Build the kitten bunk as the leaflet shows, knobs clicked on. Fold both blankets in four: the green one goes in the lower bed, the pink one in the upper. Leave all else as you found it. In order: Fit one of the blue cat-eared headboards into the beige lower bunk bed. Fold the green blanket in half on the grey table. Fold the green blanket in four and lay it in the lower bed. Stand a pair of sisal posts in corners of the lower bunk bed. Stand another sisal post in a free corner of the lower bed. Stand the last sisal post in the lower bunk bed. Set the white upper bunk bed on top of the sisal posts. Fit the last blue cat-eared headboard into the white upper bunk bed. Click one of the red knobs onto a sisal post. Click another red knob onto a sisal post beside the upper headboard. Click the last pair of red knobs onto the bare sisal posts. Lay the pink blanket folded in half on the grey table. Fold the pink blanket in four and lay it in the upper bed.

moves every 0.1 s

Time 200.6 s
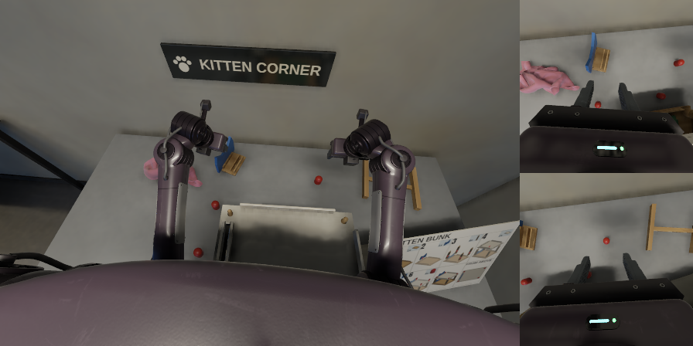C558 R567645354505592540599500487060e559621247 L465644365514589543596500470046e451622254

B534506499
B530505499
B525504499
B520503499
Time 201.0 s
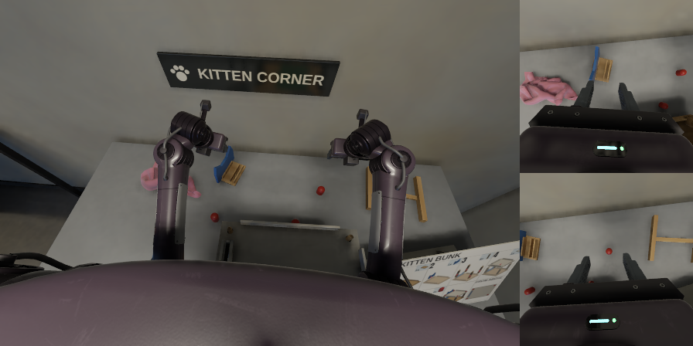C558 R567645354505592540599500487060e559621248 L465644365514589543596500470046e451622255

B515503500
B510502500
hold
hold
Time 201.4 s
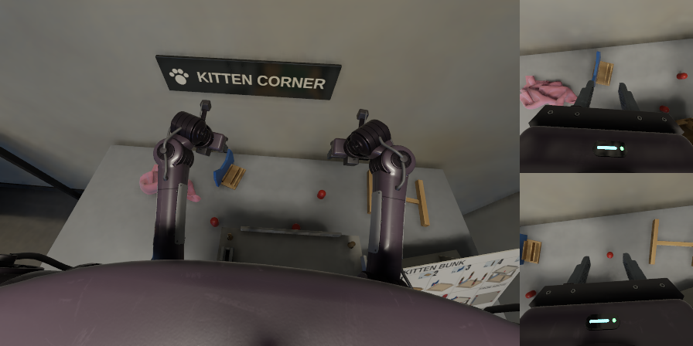C558 R567645354505592540599500487060e559621249 L465643365514589543596500470046e451622256

hold
hold
hold
hold
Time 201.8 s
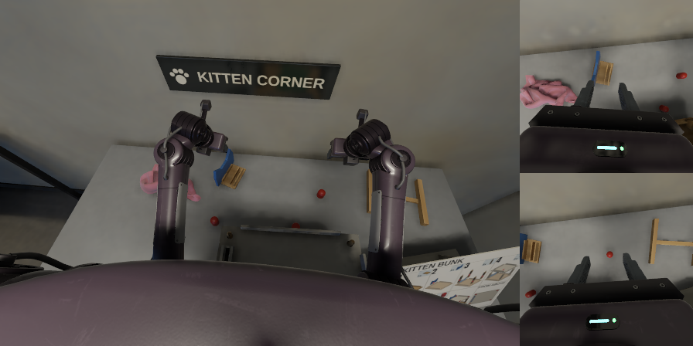C558 R567645355505592540599500487060e559621251 L465643366514589543596500470046e451622257

hold
hold
hold
R500503498 L499501499
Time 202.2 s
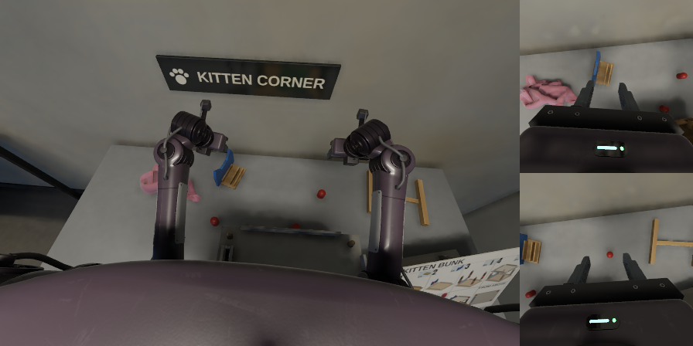C558 R567645355505592540599500487060e559621250 L465643366514589543596500470046e451622257

R500508498499500500500 L498503501500501500500
R500516498 L497507502
R499522497499500500500 L496511502499501500500
R500526496498500500500 L495512503499502501500
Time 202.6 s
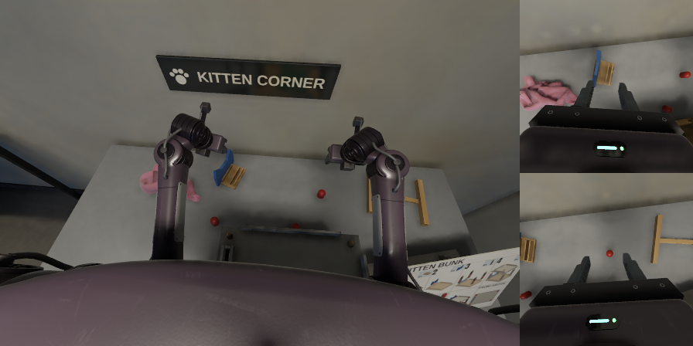C558 R567653354506592538599499487060e563621248 L463647367514590542595500469046e451622258

R500528496498499501500 L495512504500502500497
R500530496498499501500 L494514503500502500500
R499530495497500500500 L494514503499502500500
R499529495497500500500 L494513504499502501500
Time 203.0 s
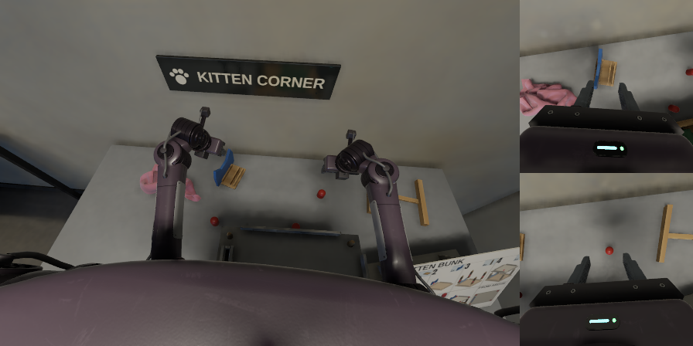C558 R567667353505594534599499488060e569620246 L461654369515590541594499466046e449621259

R500529496 L495513504500502501500
R500530496498500500500 L494514504500502500500
R499530496498500501500 L494514503499502500500
R499529496498499501500 L494513503499502500500
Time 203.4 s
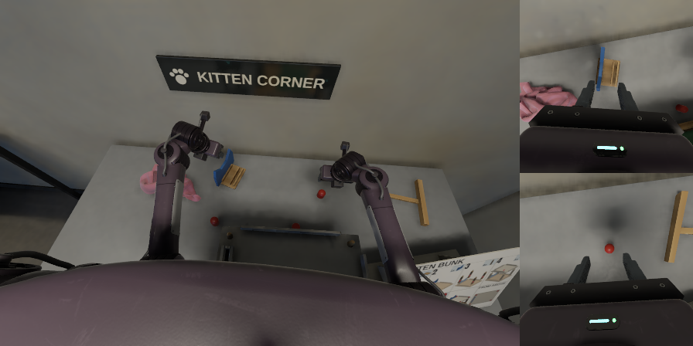C558 R567681351504595531599500488060e573620246 L459660371516591539593500463043e447621261

R500529496498499500500 L495513504499502500500
R500528496498500500500 L495513504500502501497
R500527496498500500500 L495513503500502501500
R499525497498500500500 L495511502499502500500
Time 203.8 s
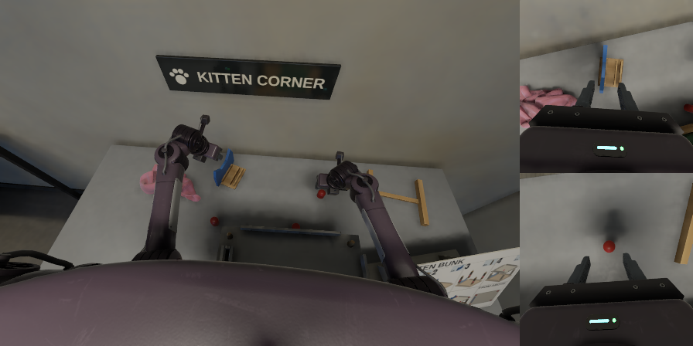C558 R567694350504596527599499489060e574619248 L456667373516591538592500460043e445621263

R499521497498500500500 L496509502
R499514497 L497506502500501500500
R500508498 L498504500
R500504498
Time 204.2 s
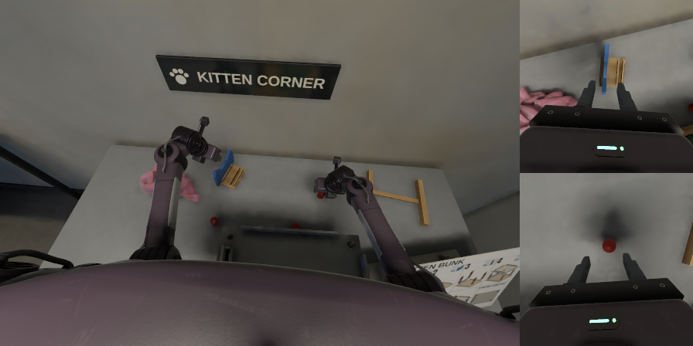C558 R567700349504596526599499489060e574618250 L455669374517591537591500459040e444620265

hold
hold
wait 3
L500500500
hold
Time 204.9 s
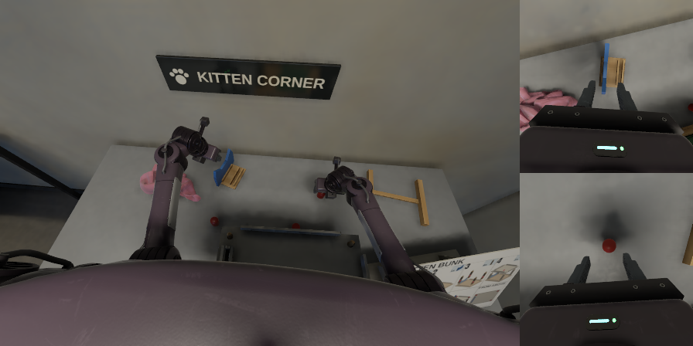C558 R567700349504596526599499489060e574618250 L455670374517591537591500459040e444620265

hold
hold
R501502500
R502506501500500501500
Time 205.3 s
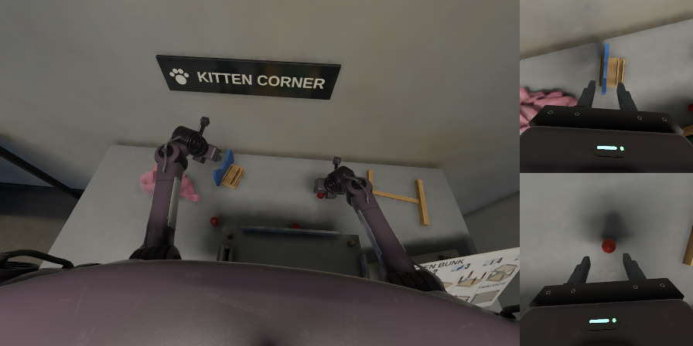C558 R568701350503596526599500489060e574618251 L455670375517591537591500459040e444620265

R502510503
R503513504
R503514504500499500500
R503514504499499500497
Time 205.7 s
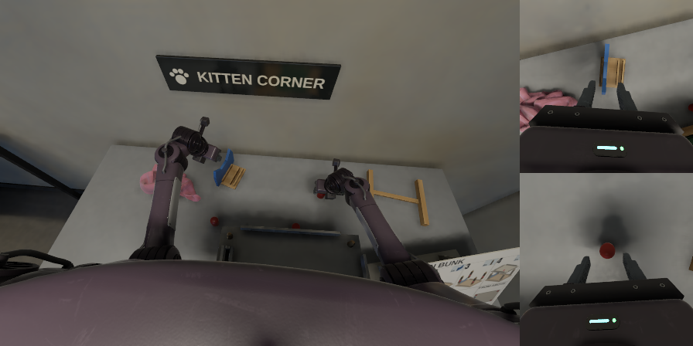C558 R569707352502597526599500490060e573617255 L455670375517591537591500459040e444620265

R502514504
R501514504
R501514503501500500495
R500513502501500500497
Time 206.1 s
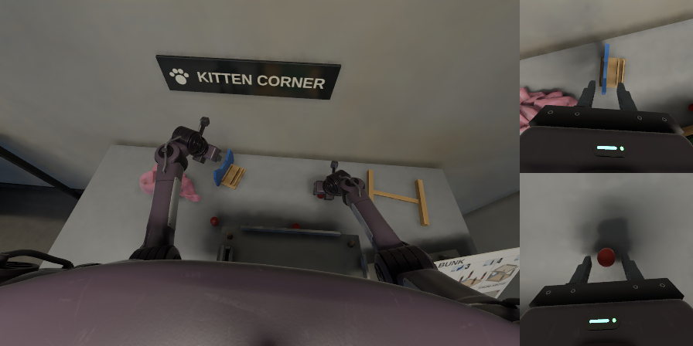C558 R570714354502597525599500490054e571615261 L455670374517591537591500459040e444620265

R500510502
R499506501
R500503499
hold
